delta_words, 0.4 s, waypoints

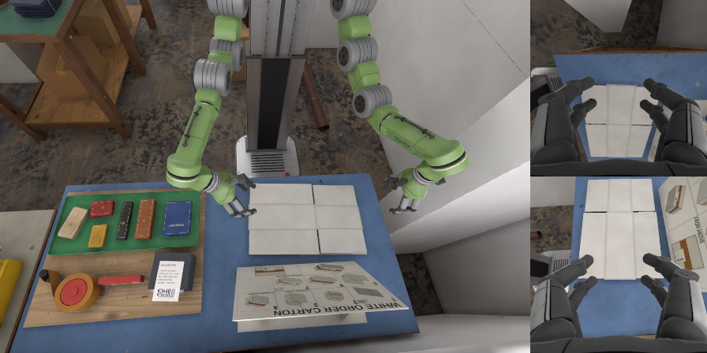R -15 737 312, 64 77 2, 4 0 -100, 69, tips 18 -43 147, 18 43 147, -18 42 147, -18 -42 147. L 482 748 332, -1 100 -1, 4 -1 -100, 69, tips 18 43 147, 18 -42 147, -18 -42 147, -18 42 147. Base. Camera 1713, 5 88 47, 100 -5 0

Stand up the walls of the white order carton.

R left 8 down 7 near 9 tipaway 0 open 1t500499500i500500500m500500500r500500500 L left 8 down 2 near 9 tipaway 1 tipright 1 open 1t500500499i500500500m500500500r500500500 B502498498
